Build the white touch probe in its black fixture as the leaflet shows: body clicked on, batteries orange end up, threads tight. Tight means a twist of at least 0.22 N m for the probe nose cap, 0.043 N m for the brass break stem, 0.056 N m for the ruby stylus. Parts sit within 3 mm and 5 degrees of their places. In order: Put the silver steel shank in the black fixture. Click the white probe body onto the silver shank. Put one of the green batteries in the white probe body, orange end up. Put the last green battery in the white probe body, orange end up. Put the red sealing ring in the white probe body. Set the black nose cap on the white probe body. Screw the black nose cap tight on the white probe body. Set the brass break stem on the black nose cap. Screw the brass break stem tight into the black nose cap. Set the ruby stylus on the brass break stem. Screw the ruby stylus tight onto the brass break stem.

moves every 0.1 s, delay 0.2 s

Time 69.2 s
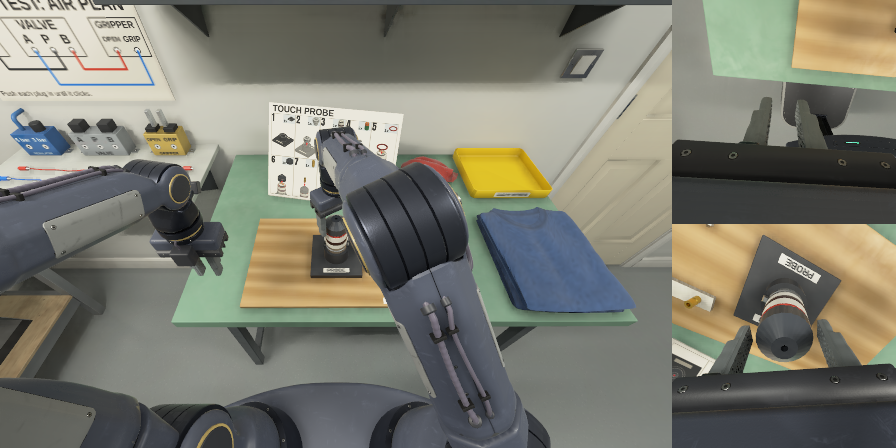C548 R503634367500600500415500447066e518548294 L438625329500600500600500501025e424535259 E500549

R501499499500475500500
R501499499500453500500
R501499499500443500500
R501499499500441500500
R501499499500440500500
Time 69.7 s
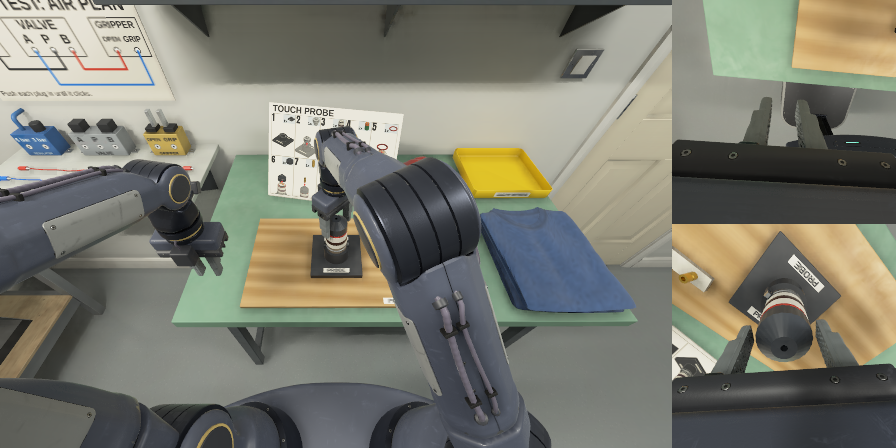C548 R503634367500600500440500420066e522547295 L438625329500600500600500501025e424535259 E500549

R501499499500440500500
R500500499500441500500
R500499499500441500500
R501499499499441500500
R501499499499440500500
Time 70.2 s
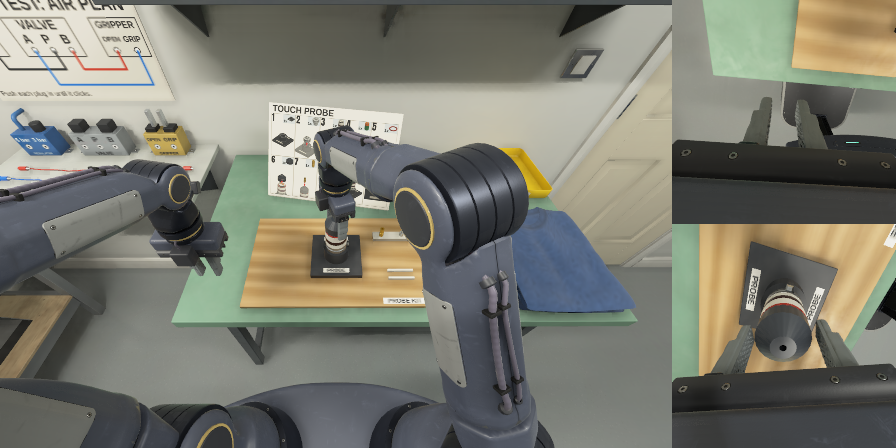C548 R503634367500600501546500411066e532546299 L438625329500600500600500501025e424535259 E500549

R501499499500439501500
R501500499500440501500
R501500499500440500500
R501499499500440500500
R501499499500440500500
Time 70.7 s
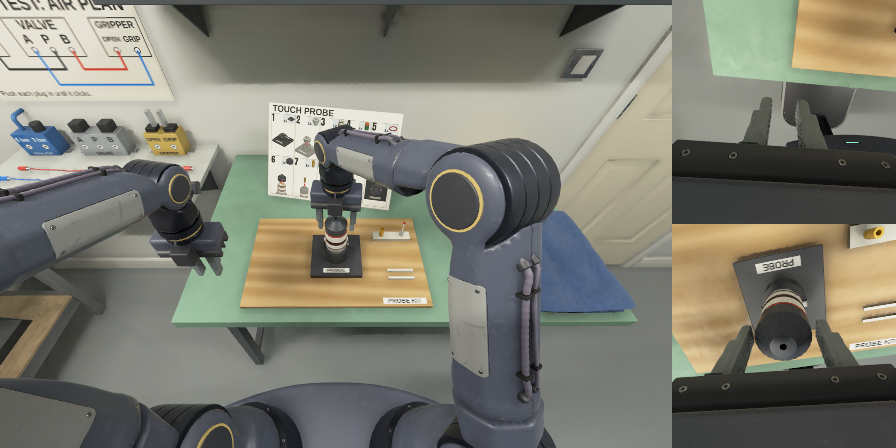C548 R503634367500600500600500502066e541547304 L438625329500600500600500501025e424535259 E500549

R501499499500441500500
R500499499500440500500
R500500499500440500500
R501500499500440500500
R501499499500441500500
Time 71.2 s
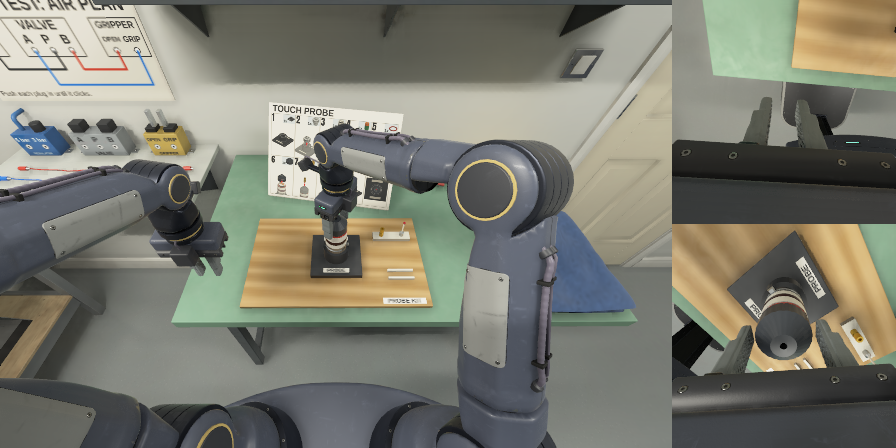C548 R503634367500600500542500591066e549549308 L438625329500600500600500501025e424535259 E500549

R501499498500440500500
R501500499500440501500
R501500499500441501500
R501500499500440500500
R500499499500439500500
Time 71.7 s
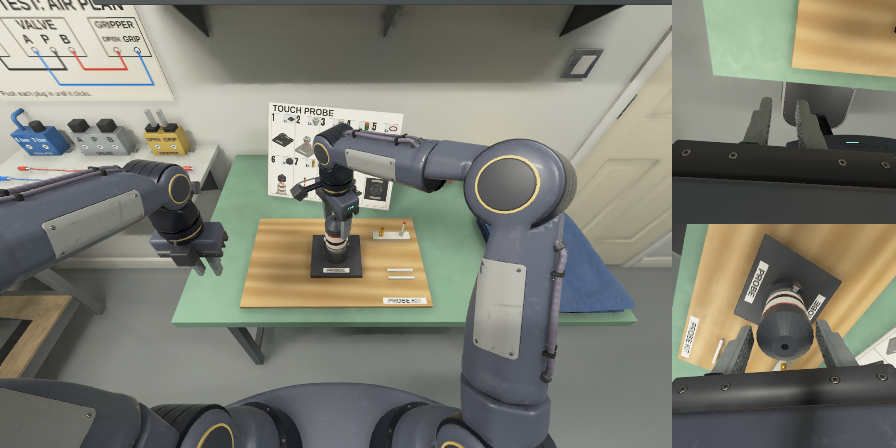C548 R503634367500600499436500577066e555553313 L438625329500600500600500501025e424535259 E500549

R500499499500439500500
R501499499500441500500
R501500499500444501460
R501500499500465501460
R500499499501488500460
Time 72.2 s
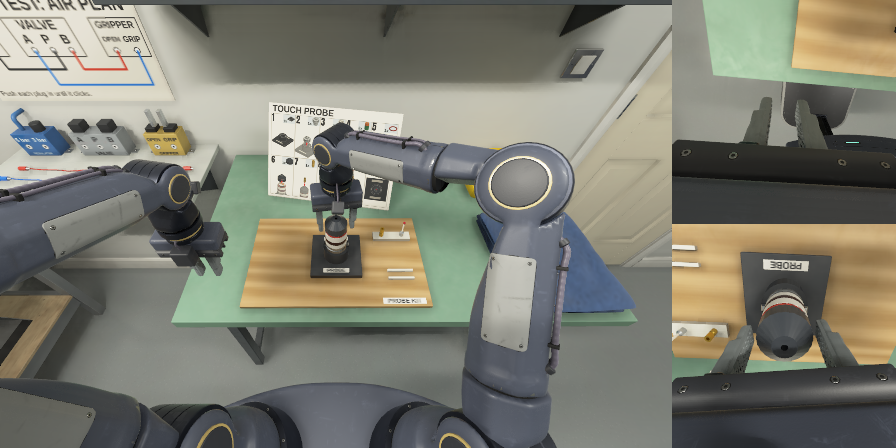C548 R503634367501600499403501476066e561557317 L438625329500600500600500501025e424535259 E500549

R500499499501498500460
R501499499500500500490
R501499499500500500490
R501499499500500500490
hold
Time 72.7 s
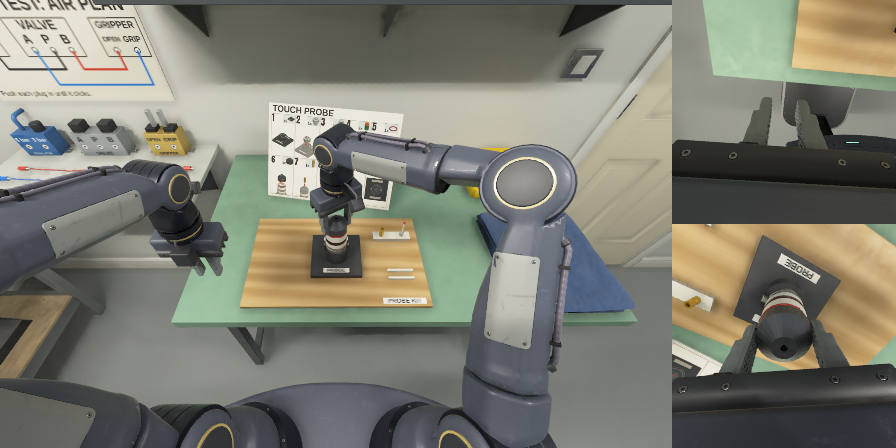C548 R503634367500600500415500447055e562559318 L438625329500600500600500501025e424535259 E500549

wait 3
R501499499500524500500
R501499499500547500500
R501499499500555500500
R501499499500556500500
R501500499500556499500
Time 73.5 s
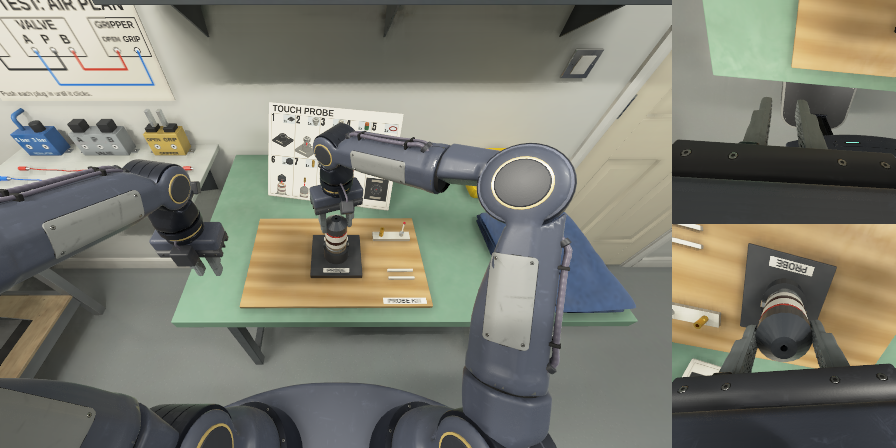C548 R503634367500600500402500478055e561557317 L438625329500600500600500501025e424535259 E500549

R501500499500555499500
R501499499500556500500
R502499499500556500500
R502500499500555499500
R502500499500556499500
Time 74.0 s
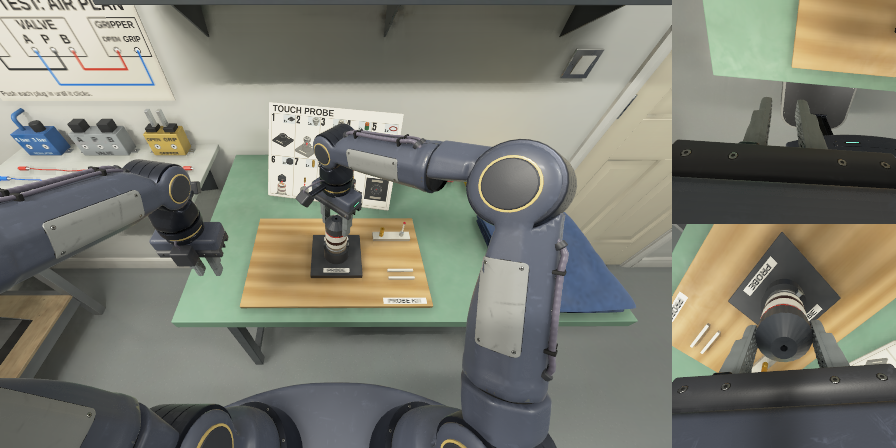C548 R503634367500600500433500574055e556553313 L438625329500600500600500501025e424535259 E500549

R502500499500556499500
R502500499500557499500
R502500498500557499500
R502500498500556500500
R502500498500555500500
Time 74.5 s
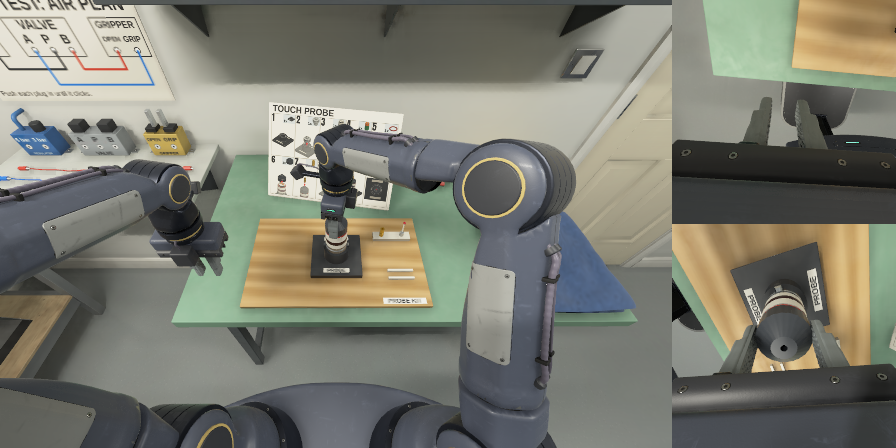C548 R503634367499600500529500596055e550549309 L438625329500600500600500501025e424535259 E500549

R502500498499556499500
R501500498499556499500e482497492
R501500498499557500500
R501500498500556500500
R501500498500555500500
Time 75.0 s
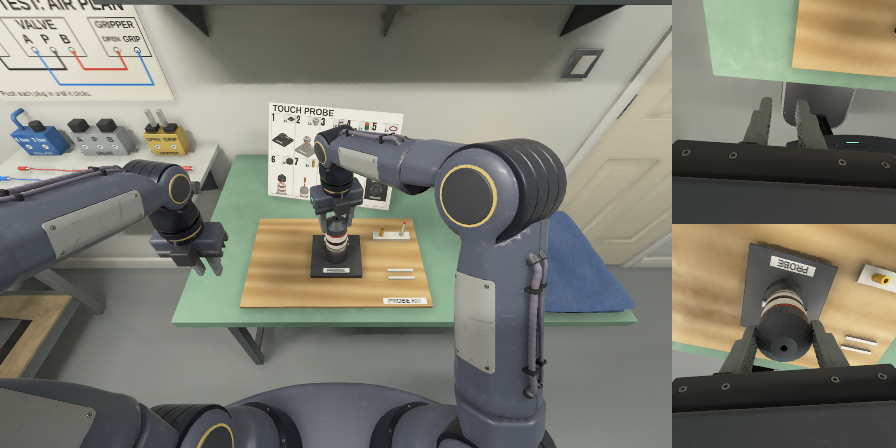C548 R503634367500600500598500522055e542547304 L438625329500600500600500501025e424535259 E500549

R501500498500556500500
R501500498500557500500
R501500498500555500500
R501500498500555500500
R501500498500556500500
